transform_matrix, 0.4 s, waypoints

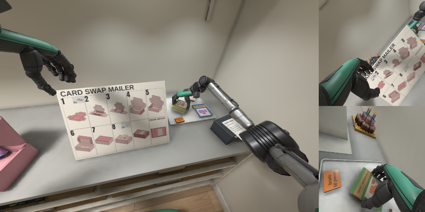R 662 -208 32, 1 0 -100, 58 81 0, 83, tips 15 -2 124, 21 96 125, 4 96 125, -13 94 121, -28 92 108. L 442 235 334, 0 1 -100, -98 20 0, 51, tips 15 -14 124, 21 -80 125, 4 -81 125, -13 -81 122, -28 -83 109. Base. Head -6 33. Camera 150 -9 489, 75 -8 -66, -10 -99 1
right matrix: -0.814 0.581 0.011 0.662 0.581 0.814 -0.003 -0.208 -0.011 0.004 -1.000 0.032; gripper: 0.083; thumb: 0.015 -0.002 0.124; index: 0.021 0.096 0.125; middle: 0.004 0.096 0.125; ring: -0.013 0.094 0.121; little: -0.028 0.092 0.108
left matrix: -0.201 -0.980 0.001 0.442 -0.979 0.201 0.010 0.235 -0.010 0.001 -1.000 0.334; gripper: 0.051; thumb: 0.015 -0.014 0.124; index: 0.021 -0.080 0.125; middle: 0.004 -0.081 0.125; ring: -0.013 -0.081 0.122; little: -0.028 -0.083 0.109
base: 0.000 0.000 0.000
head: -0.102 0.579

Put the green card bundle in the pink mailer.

right matrix: -0.726 0.687 0.011 0.639 0.687 0.726 -0.006 -0.214 -0.012 0.003 -1.000 0.089; gripper: 0.068; thumb: 0.015 0.021 0.125; index: 0.021 0.081 0.126; middle: 0.004 0.089 0.125; ring: -0.013 0.090 0.122; little: -0.028 0.092 0.109
left matrix: -0.201 -0.980 0.002 0.442 -0.979 0.201 0.010 0.235 -0.010 0.000 -1.000 0.335; gripper: 0.052; ring: -0.013 -0.080 0.122
head: -0.099 0.579
